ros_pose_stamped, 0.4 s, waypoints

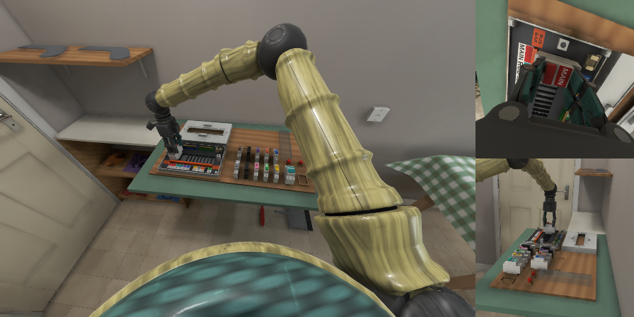R 772 164 104, 1 -1 -100, 94 -35 1, 44. Base. Head -12 46. Camera 129 -17 627, 68 -14 -72, -21 -98 0
pose: {position: {x: 0.7721, y: 0.1642, z: 0.1038}, orientation: {x: 0.822, y: 0.569, z: -0.001, w: 0.007}}
gripper: {position: 0.0444}
base: {forward: 0.0000, left: 0.0000, turn_left: 0.000}
head: {pan: -0.209, tilt: 0.802}

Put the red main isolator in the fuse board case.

pose: {position: {x: 0.7720, y: 0.1647, z: 0.0955}, orientation: {x: 0.822, y: 0.569, z: -0.001, w: 0.007}}
gripper: {position: 0.0346}
base: {forward: 0.0001, left: 0.0000, turn_left: 0.000}
